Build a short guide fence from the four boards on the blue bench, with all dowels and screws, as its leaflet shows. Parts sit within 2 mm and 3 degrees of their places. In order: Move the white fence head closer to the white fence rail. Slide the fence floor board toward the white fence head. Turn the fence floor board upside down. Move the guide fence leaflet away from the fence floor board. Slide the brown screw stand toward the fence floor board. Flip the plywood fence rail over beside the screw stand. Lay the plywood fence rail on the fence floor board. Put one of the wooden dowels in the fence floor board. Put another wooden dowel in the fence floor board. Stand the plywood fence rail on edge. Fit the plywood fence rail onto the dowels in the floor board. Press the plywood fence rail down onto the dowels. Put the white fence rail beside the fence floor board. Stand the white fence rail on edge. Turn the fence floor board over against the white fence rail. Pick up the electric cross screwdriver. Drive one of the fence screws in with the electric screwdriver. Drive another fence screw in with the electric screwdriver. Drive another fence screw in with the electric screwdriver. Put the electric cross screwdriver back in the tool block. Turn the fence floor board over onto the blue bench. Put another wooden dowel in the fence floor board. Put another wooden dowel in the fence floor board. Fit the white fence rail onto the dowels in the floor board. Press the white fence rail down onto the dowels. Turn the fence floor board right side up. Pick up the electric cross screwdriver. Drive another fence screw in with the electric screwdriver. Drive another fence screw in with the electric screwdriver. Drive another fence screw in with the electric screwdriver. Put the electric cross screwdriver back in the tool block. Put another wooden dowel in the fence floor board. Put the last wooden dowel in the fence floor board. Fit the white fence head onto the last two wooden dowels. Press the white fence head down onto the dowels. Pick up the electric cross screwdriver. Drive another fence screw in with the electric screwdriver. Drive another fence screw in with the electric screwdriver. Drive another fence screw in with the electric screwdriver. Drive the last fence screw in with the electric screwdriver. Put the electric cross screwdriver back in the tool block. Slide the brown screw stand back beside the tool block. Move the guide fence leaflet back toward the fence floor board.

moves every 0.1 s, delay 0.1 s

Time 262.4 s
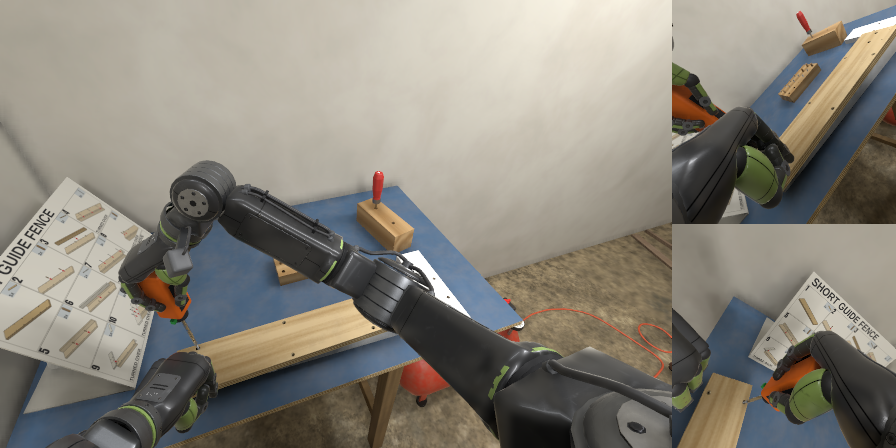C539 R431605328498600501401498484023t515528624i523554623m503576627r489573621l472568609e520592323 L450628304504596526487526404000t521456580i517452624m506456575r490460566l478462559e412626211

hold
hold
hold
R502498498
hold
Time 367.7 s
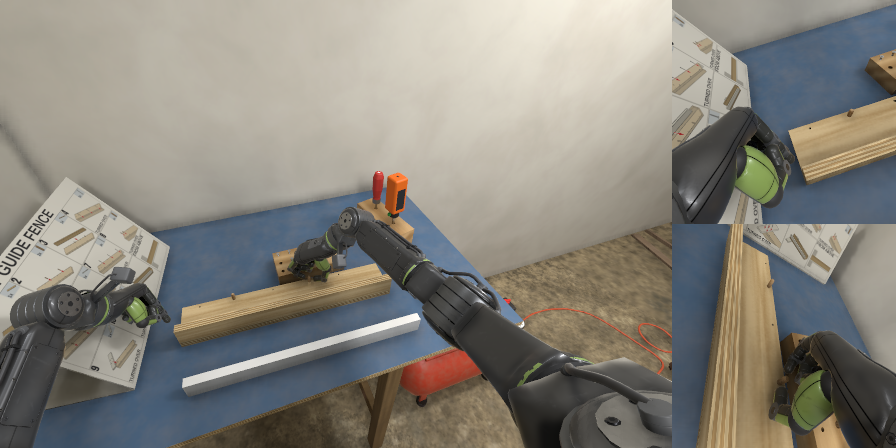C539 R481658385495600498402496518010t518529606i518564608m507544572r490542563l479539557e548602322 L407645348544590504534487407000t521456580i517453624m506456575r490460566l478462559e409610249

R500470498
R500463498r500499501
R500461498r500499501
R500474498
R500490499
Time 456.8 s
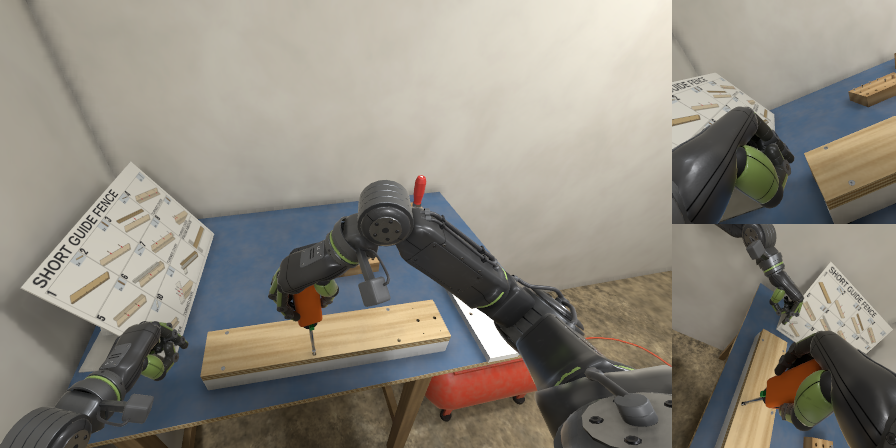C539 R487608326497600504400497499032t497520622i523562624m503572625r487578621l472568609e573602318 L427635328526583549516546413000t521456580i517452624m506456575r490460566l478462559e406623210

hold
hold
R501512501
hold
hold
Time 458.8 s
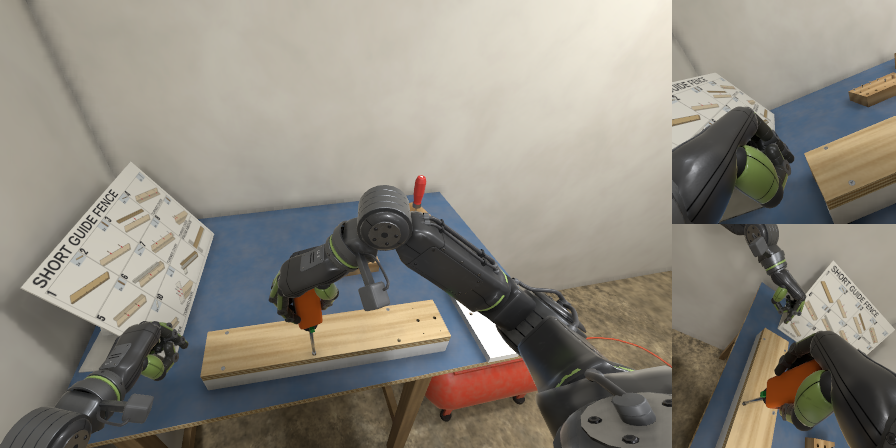C539 R487610326497600504400497499032t497520621i523562623m503572625r488578621l472568609e574603317 L427635328526583549516546413000t521456580i517452624m506456575r490460566l478462559e406623210

R501512500
R501512500
R501512500
hold
R501512500
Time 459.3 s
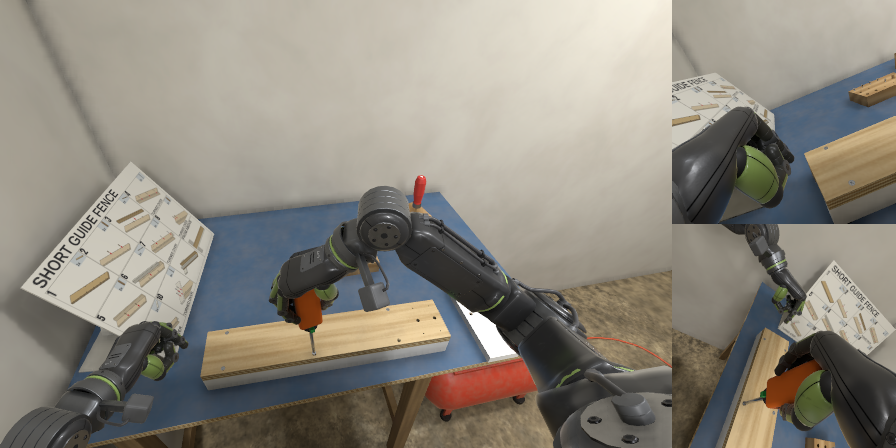C539 R487610326497600504400497499032t496520621i523562623m503572625r488578621l472568609e574603317 L427635328526583549516546413000t521456580i517452624m506456575r490460566l478462559e406623210

hold
R501512501
R501512501
R501512500498501500500
R501512500
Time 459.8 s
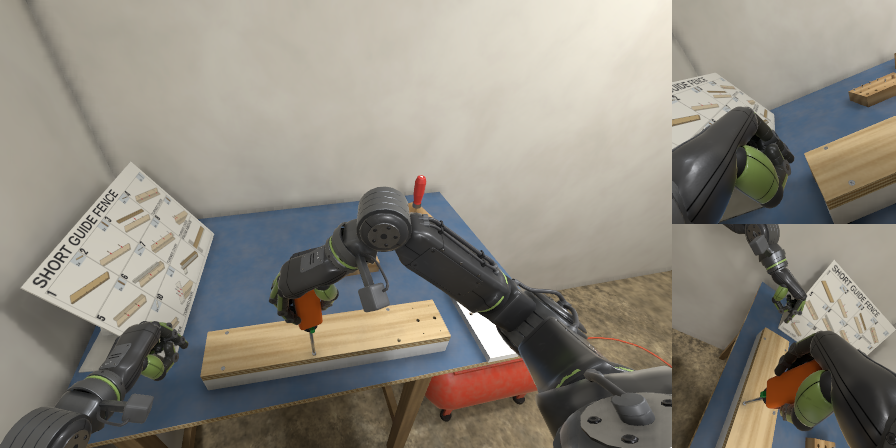C539 R487610326497600504400497498031t496520621i523562623m503572625r488578621l472568609e574603317 L427635328526583549516546413000t521456580i517452624m506456575r490460566l478462559e406623210

hold
R501512500
R501513500
hold
hold
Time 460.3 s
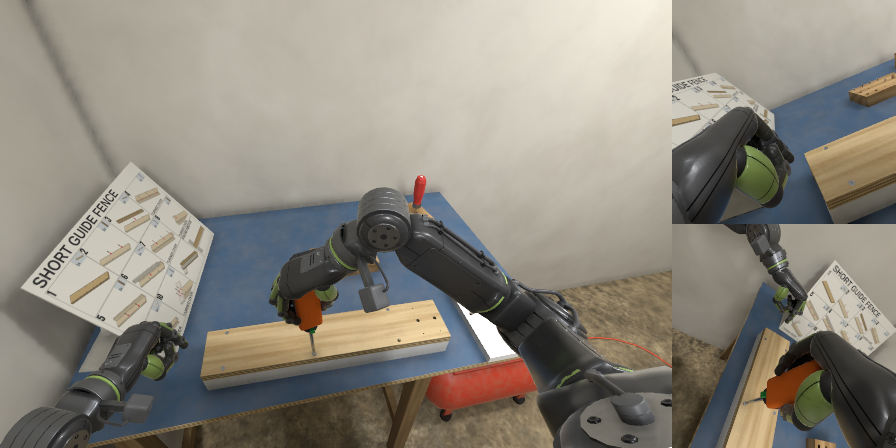C539 R487611326497600504400497498031t496520621i523561623m503571624r488578621l472568609e574603317 L427635328526583549516546413000t521456580i517452624m506456575r490460566l478462559e406623210

hold
hold
hold
hold
hold
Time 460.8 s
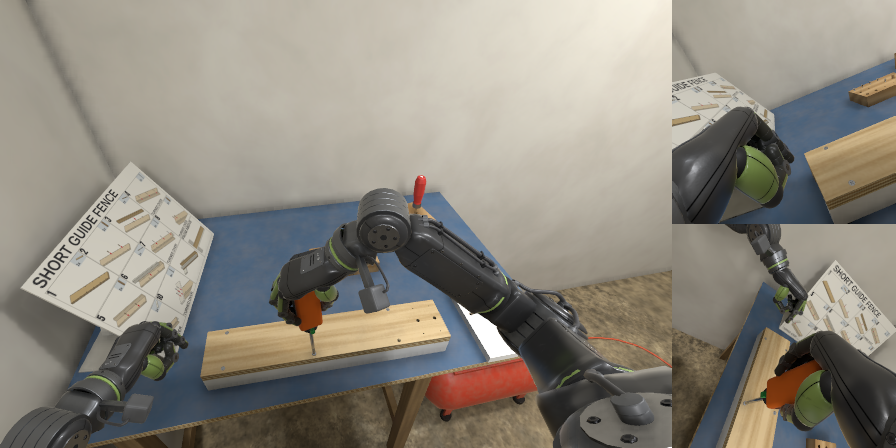C539 R487611326497600504400497498031t496520621i523561623m504571624r488578621l472568609e574603316 L427635328526583549516546413000t521456580i517452624m506456575r490460566l478462559e406623210

hold
hold
R501512500
hold
hold
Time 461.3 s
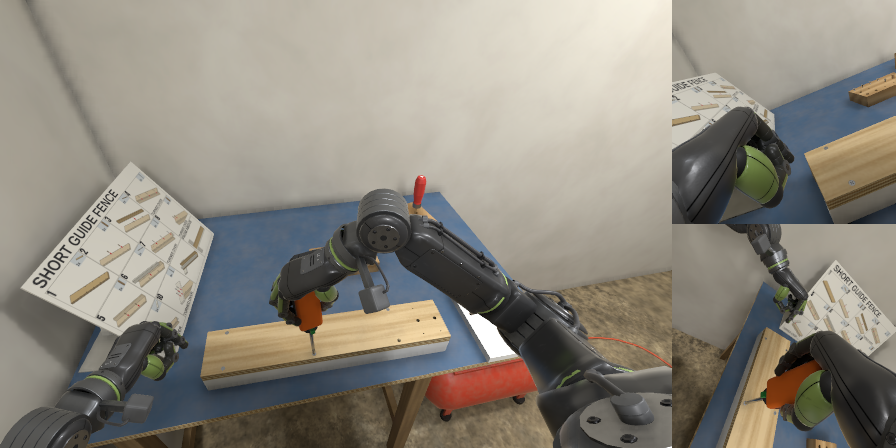C539 R487611326497600504400497498031t495520621i522561623m504571624r488579621l472568609e574603316 L427635328526583549516546413000t521456580i517452624m506456575r490460566l478462559e406623210

R501512501
hold
R501512500
hold
R501512500
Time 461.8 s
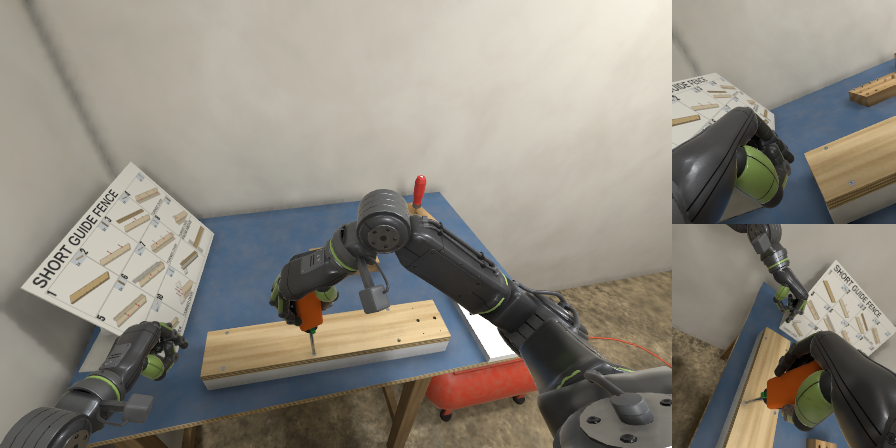C539 R487611326497600504400497498031t494520621i522560623m504571624r488579621l472568609e574603316 L427635328526583549516546413000t521456580i517452624m506456575r490460566l478462559e406623210

hold
hold
R501507500
R501502500
R500496500
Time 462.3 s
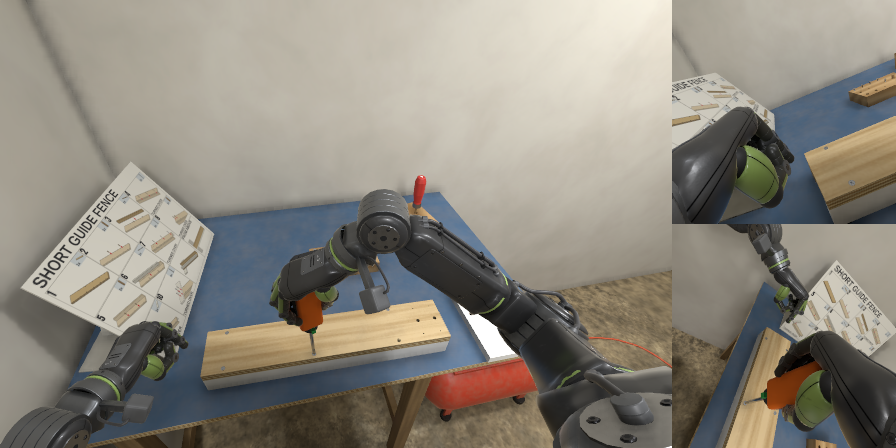C539 R487611326498600504400498497031t494520621i522560623m504571624r488579621l472568609e574603316 L427635328526583549516546413000t521456580i517452624m506456575r490460566l478462559e406623210

R501489500
R501481499t518549480i498480492
R500477498t512547479i497475489m502483494
R500483498
Rt509546480i497474489m502482494r501495499
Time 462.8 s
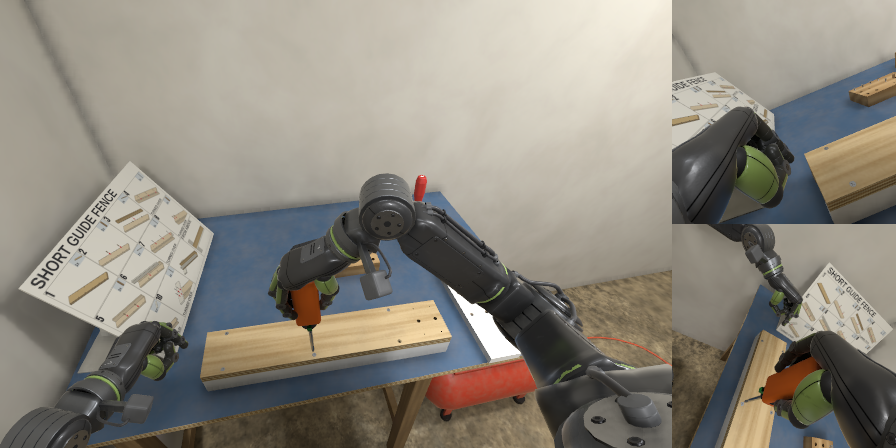C539 R487605326498600502400498499033t505522623i523567625m503573626r487577621l472568609e573600318 L427635327526583549516546413000t521456580i517452624m506456575r490460566l478462559e407623209

hold
Rt510546480l502499500
R501498501
R504497512t508548478i497488496m500473491r501492499l501493500
R507497525501501500500t507547478i498496500
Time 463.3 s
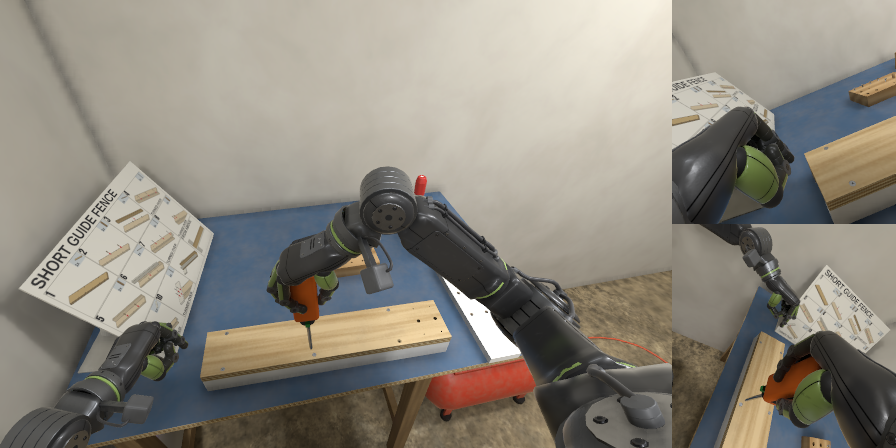C539 R487604326497600502400497499024t503525622i522550619m504575626r488579621l472569610e572600319 L427635327526583549516546413000t521456580i517452624m506456575r490460566l478462559e407623209

R511497539501502500500
R514496548500502500500t508547478i499494498m502472490l504496499
R515495551500502501500
R514496551501502501500
R514496551501502500500m503472489l505498499
